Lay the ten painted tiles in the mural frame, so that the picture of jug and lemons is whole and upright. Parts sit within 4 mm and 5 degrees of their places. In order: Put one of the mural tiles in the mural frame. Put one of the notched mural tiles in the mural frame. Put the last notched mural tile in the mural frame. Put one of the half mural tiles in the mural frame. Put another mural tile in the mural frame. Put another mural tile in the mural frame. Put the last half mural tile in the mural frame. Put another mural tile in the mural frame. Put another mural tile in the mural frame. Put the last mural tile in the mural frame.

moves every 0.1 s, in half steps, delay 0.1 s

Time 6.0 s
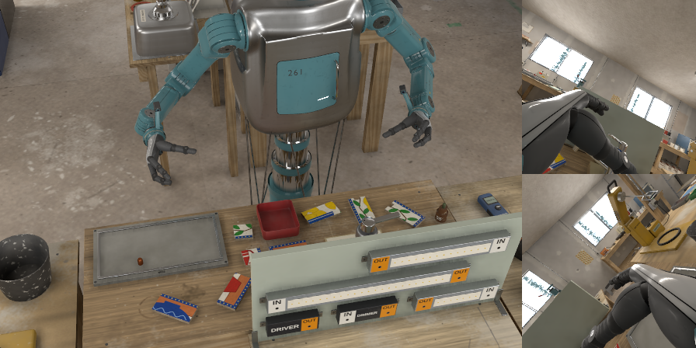C542 R443785577586502449449510415096t515488623i521606624m504606625e434790692 L598783603424512437445540574096t515512623i521394624m504394625e633786721

hold
E510501
E533503
E557506
E568507
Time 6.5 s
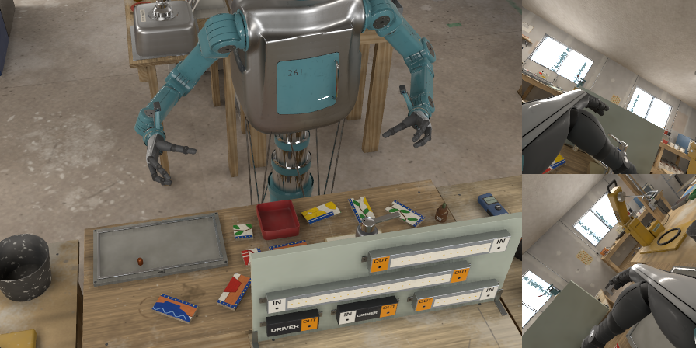C542 R443785577586502449449510415096t515488623i521606624m504606625e434790692 L598783603424512437445540574096t515512623i521394624m504394625e633786721

E555506
hold
hold
hold
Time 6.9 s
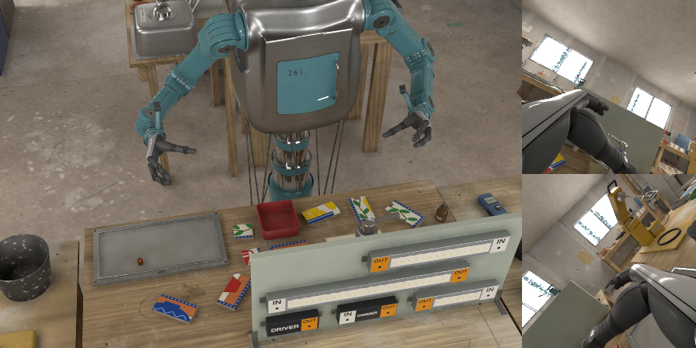C542 R443785577586502449449510415096t515488623i521606624m504606625e434790692 L598783603424512437445540574096t515512623i521394624m504394625e633786721

hold
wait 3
R500506500 L500506500
R500520500e514528494 L500520500e505514497
R501536498e521550492 L501536498e509528497
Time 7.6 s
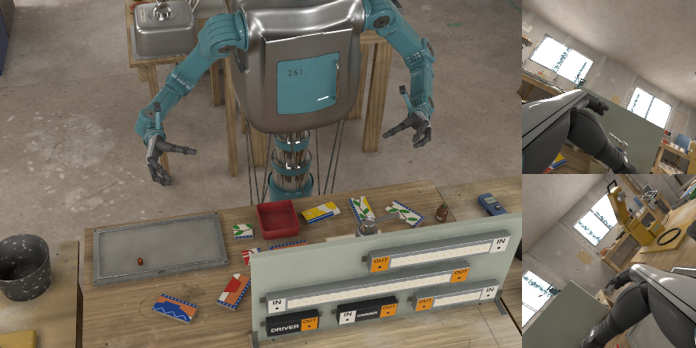C542 R443785577586502449449510415096t515488623i521606624m504606625e434790692 L598784603424512437445540574096t515512623i521394624m504394625e633786721

R501548498e524558490 L501550498e509538497
R501554498e524556490 L501554498500500500500e507538498
R499550502e521552492 L500550500e505538497
R500544500e516548494 L500544500e504536499
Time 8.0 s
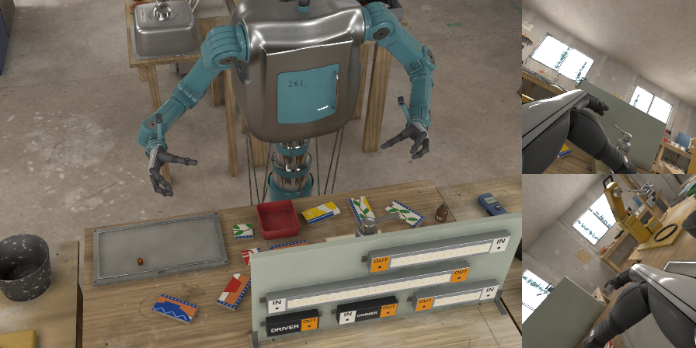C542 R444796577586502449449511415096t515488623i521606624m504606625e439802690 L599794603424512437445539574096t515512623i521394624m504394625e635793721

R500540500e512544493 L500540500e506534500
R500534500e512542495 L499532502e508532500
R499520502e507536496 L499518502e508526500
Re505520497 Le506512500
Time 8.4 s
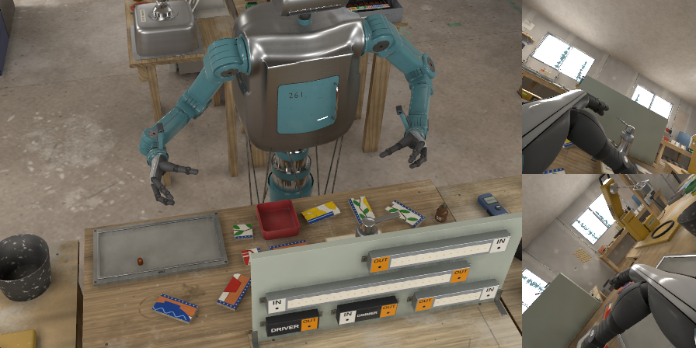C542 R444804577586502449449510415096t515488623i521606624m504606625e442811688 L598802603424512437445539574096t515512623i521394624m504394625e636801721

hold
hold
hold
hold
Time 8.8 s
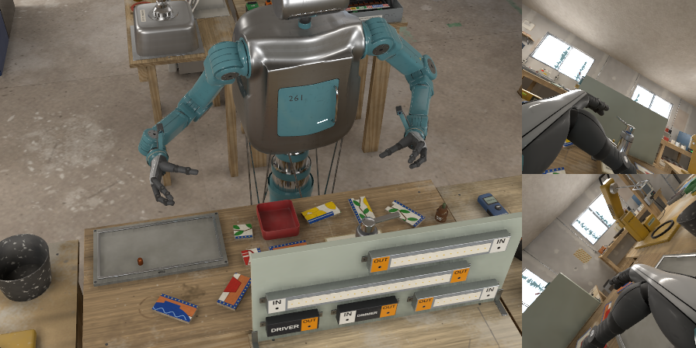C542 R443804577586502449449510415096t515488623i521606624m504606625e443814688 L598802603424512437445539574096t515512623i521394624m504394625e637802721

hold
Ri499500500m500495500
Ri497500500m500471496
Ri495500500m501447477
Rm502449460
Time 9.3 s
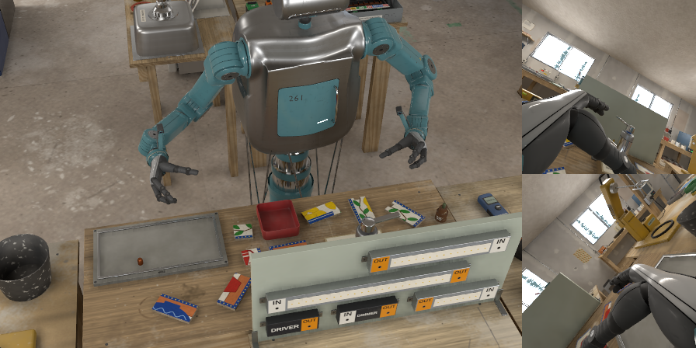C542 R443804577586502449449510415092t515488623i519606624m504585623e443814688 L598802603424512437445539574096t515512623i521394624m504394625e637802721

Ri497500500m502471456
Rm501490473
hold
Rm500499497
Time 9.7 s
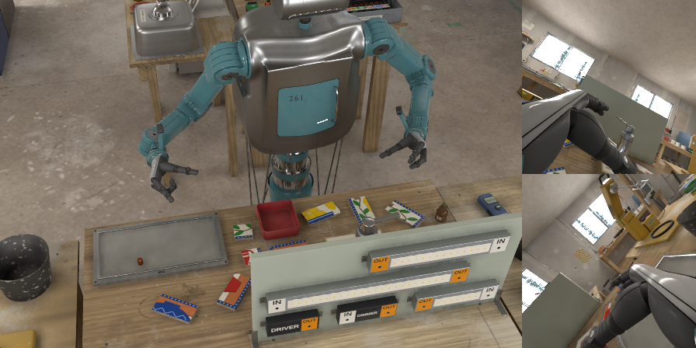C542 R443804577586502449449510415072t515488623i515605624m506544576e443814688 L598802603424512437445539574096t515512623i521394624m504394625e637802721

hold
Li499500500m500505500
Li497500500m500529496
Li496500500m501553477
Li495500500m502551460
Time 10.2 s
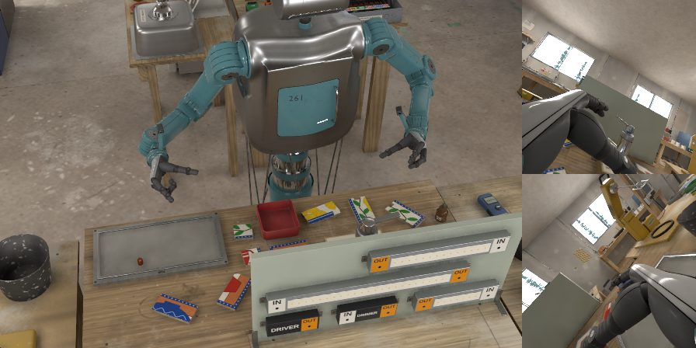C542 R443804577586502449449510415072t515488623i515605624m506543575e443814688 L598802603424512437445539574096t515512623i520394624m504405625e637802721

Lm502529456
Lm501510473
Lm500501490
Lm500501497
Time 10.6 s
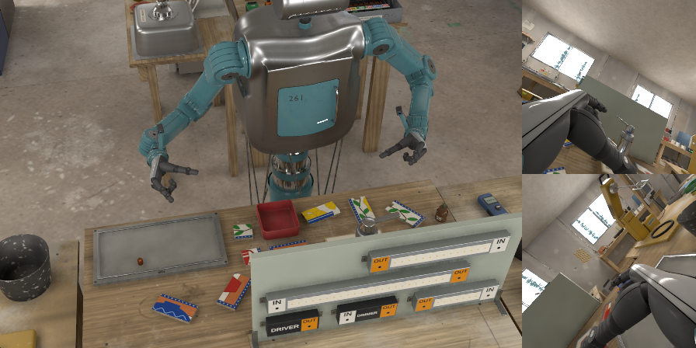C542 R443804577586502449449510415072t515488623i515605624m506543575e443814688 L598802603424512437445539574072t515512623i515395624m506456578e637802721

hold
Ri500497501
R511504491501498502500t500506501i500491501e490494499
R530512478503496505500t500511501e482496490
R551520463503492509500t500512501i500494500e480502477
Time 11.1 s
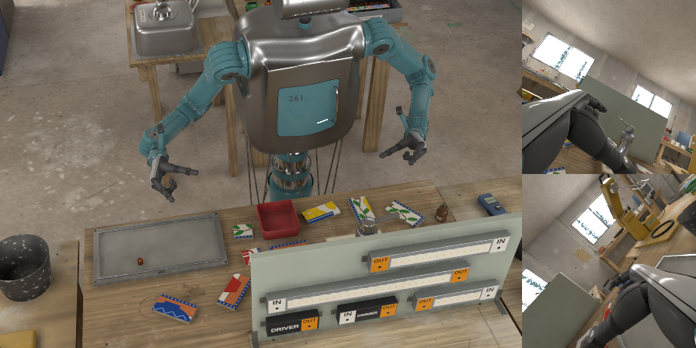C542 R444805576586503449449510415068t515489623i515601625m506543575e442813688 L599802603424512437445539574072t515512623i515395624m506457575e637802721

R567526451503490511500t500506500i500494500
R575522443504488514500t500501500i500497500
R580514441504488516500t500507501i500491501m500500499
R583502439504488516500t500502500i500499500
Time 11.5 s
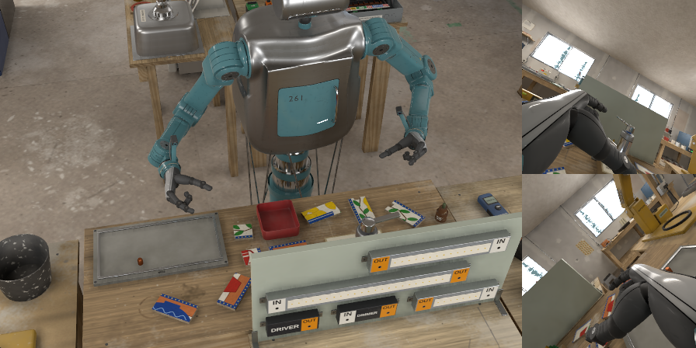C542 R457810567589511456455509411053t515500624i515592625m506543575e438815680 L599802603424512437445539574072t515512623i515395624m506457575e637802721

R583492437504488516500t500501500
R583484437504488516500
R583482439504488516500e514516404
R583480439504488516500m500500501
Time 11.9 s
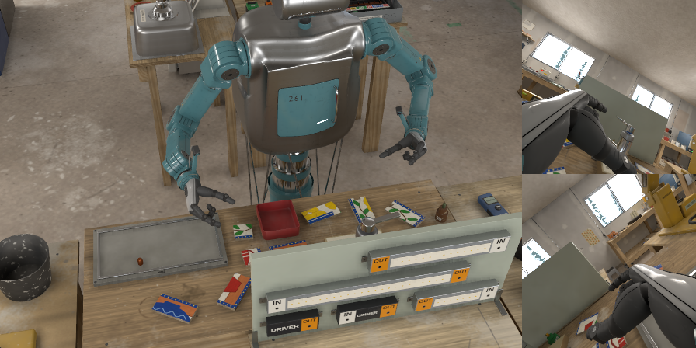C542 R475809554591522464462506408050t515502625i515591625m506543574e435817664 L598802603424512437445539574072t515512623i515395624m506457575e636802721

R583480437504488516500
R583484437504488516500
R585490438502488515500
R582508441502488515500
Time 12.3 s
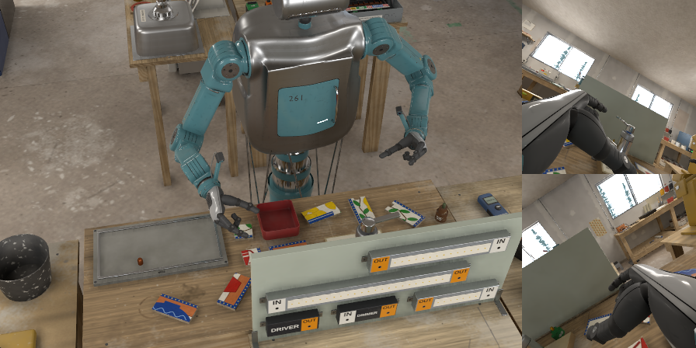C542 R493806541591533474470505405050t515502625i515591625m506543575e440818642 L598802603424512437445539574072t515512623i515395624m506457575e636802721

R577532444502488515500
R569556450499488516500
R561570456499488516500
R553580462500488515500
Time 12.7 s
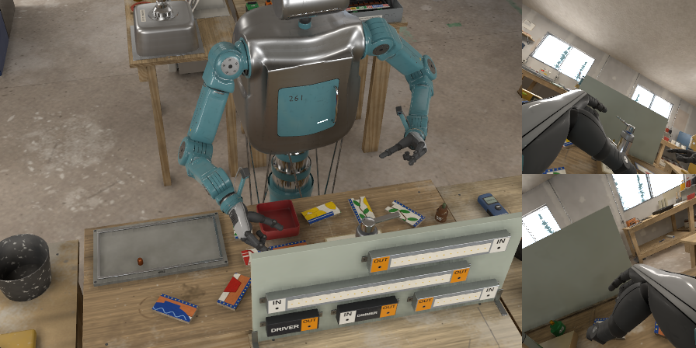C542 R510812529588543482479503402050t515502625i515591625m506543575e448817626 L598802603424512437445539574072t515512623i515395624m506457575e636802721

R548584466500488515500
R540580472500490515500
R534572477500492513500
R525560480499492510500
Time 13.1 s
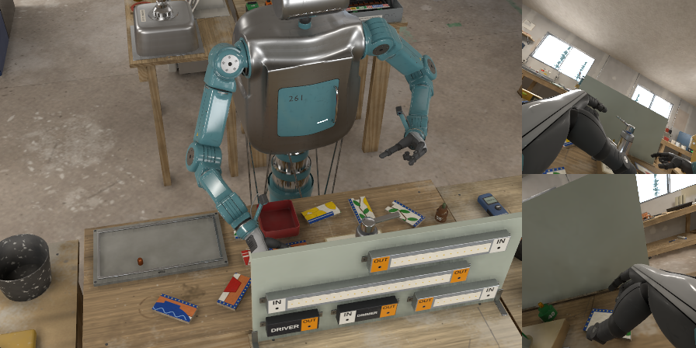C542 R520829522584553490487501401050t515502625i515591625m506543575e456815618 L598802603424512437445539574072t515512623i515395624m506457575e636802721

R517548486498494506500
R511532493499498504500
hold
hold
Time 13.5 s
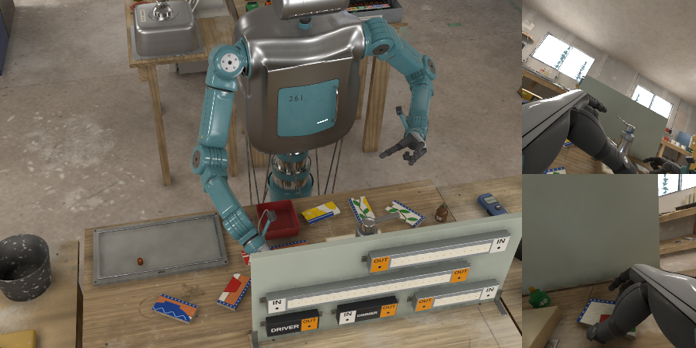C542 R524839519582557493492500400050t515502625i515591625m506543575e460814615 L598802603424512437445539574072t515512623i515395624m506457575e637802721

hold
hold
hold
R499512498
R497522497502500501500
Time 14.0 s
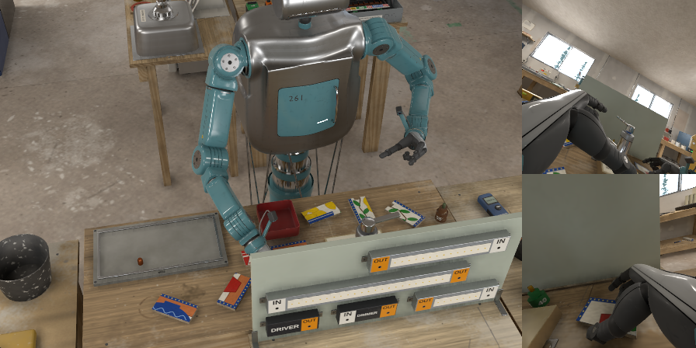C542 R524840519582557493491500400050t515502625i515591625m506543575e460814615 L599802603424512437445539574072t515512623i515395624m506457575e637802721

R499522498
R500518500
R502516501
R500514500
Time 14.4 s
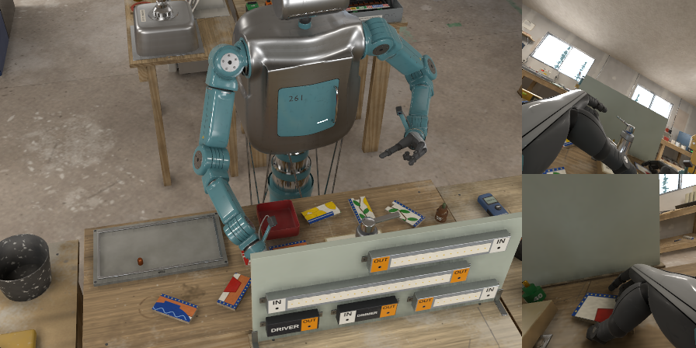C542 R524844519582557493491501400050t516502625i515591625m506543575e461813614 L598802603424512437445539574072t515512623i515395624m506457575e637802721

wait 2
Rt498501499m500501500
Ri499501500
Rt498505500i499494500 L496504499504504495500t500495502i500510502
R499506502t498510500i499488500 L485512500512510487500t500490502
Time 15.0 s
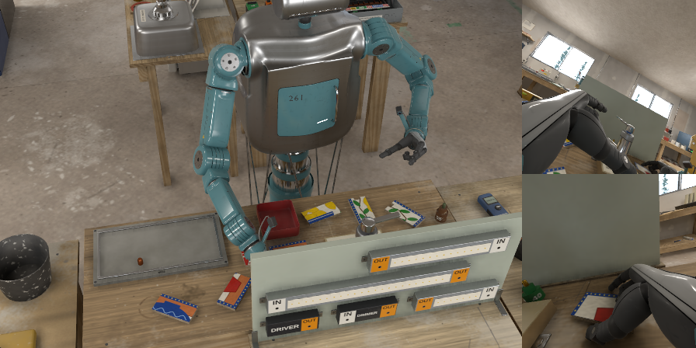C542 R524844519581557493491500400050t517502624i516591625m506543574e461813614 L599802603424512437445539574072t515512623i515395624m506457575e637802721

Rt498514500i499487500 L479516502519516479500t500489501i500508501
Rt498513500i499488500 L477516508520518475500t500495500i500505500
Rt499504500i500496500 L475514513521520473500t500497500i500504500
Rt500509499i501490499m500500497 L473510515519520472500t500496500
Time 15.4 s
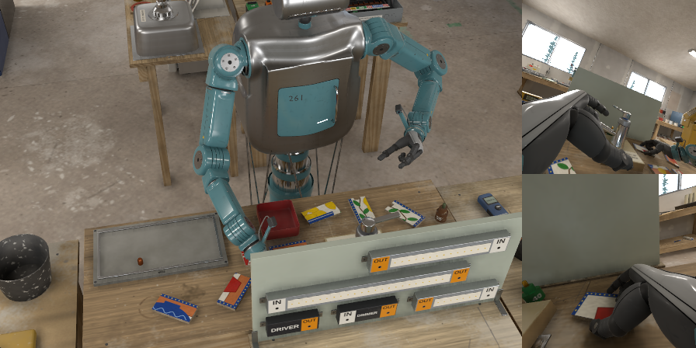C542 R524844519582557493491500400035t516513624i516580625m506544574e461814614 L595806605421529447458537583055t515501625i515406626m506457575e645795717

Rt500516498i501482497 L471508514517520472500t500495500i500504500m500500499
R501506502t500518498i501481497m500500497 L470506516514522473500t500500499i500501500
Rt500521497i501478496m500500497 L468500516512522472500t500498500i500503500
Rt500522496m500500497 L465496513510522472500t499500500i500499500
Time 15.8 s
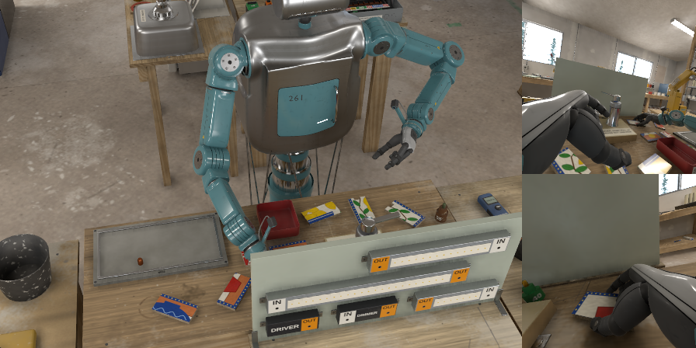C542 R524844519582557493491500400032t517514624i516579625m506544571e461814614 L588809608422551464478533592049t516498624i515410626m506457574e655783710

Rm500500497 L464490508510524474500m500500501
Ri502478496m500500497 L465484504508524473500
R499504502 L467478499506526473500
R499496502m500500497 L466474490506528475500
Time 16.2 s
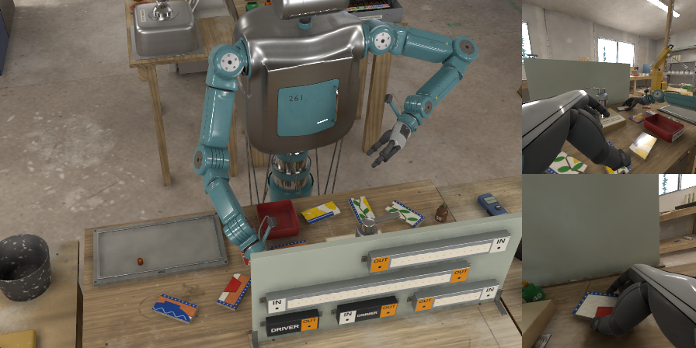C542 R524844519582557493491500400032t517515624i516578625m506544568e461814614 L581808611430568480500528596050t515498624i515409626m506457574e661773700

R494482505500498500500 L471476479505530476500
R479464508500496500500m500500497 L476482468502530478500
R456454516498494499500 L484496464502532480500
R430456525498492499500 L489514466501534482500
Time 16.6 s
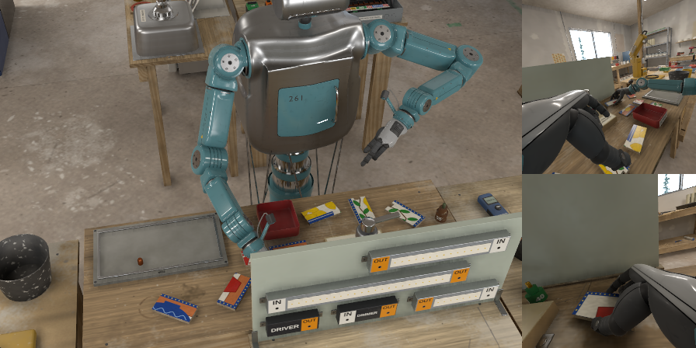C542 R522841520581558494493500400032t515515624i516579625m506544564e458813615 L576804608441580496525523594050t515498624i515409626m506457575e660775685

R411464534498490499500 L494530471501534484500
R401474539496488499500 L497538474500534485500
R396486542496486499500 L499542477502536488500
R394494541496486499500 L500542479502536492500
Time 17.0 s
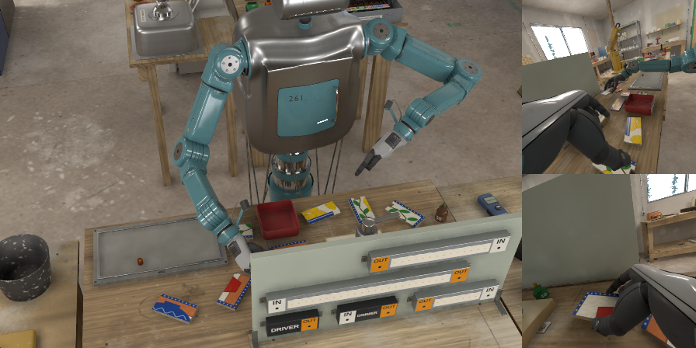C542 R505833527582558498499498400032t515515624i516579625m506544563e443811621 L575809602452587511550517585050t515498624i515409626m506457575e657779672

R394498541496488499500 L500544479504536493500
R394500541498488499500 L501544482506536493500
R394502541498486499500 L501544482507538496500
R396502540496486499500 L501546482509536498500
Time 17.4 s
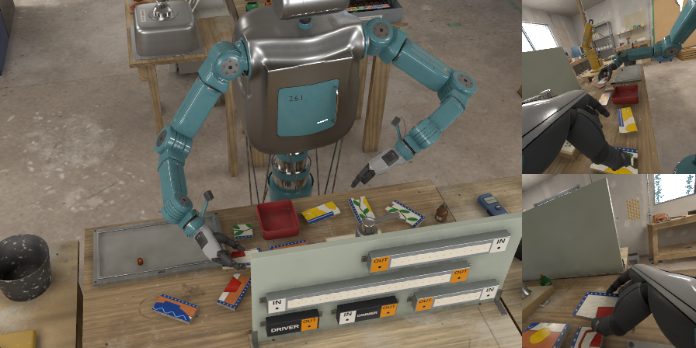C542 R482832536582557504508495400032t515515624i516579625m506544563e430808629 L575818598461588526571511569050t515498624i515409626m506457575e651783661

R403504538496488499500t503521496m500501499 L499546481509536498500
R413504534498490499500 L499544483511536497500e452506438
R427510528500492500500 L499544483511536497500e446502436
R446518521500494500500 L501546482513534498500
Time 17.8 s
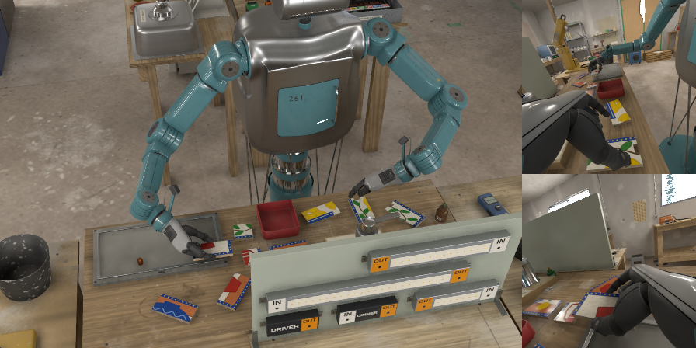C542 R462833544582557509517493402032t516515624i516579625m506545563e424805634 L575828595471586542588506548050t515498624i515409626m506457575e641787649

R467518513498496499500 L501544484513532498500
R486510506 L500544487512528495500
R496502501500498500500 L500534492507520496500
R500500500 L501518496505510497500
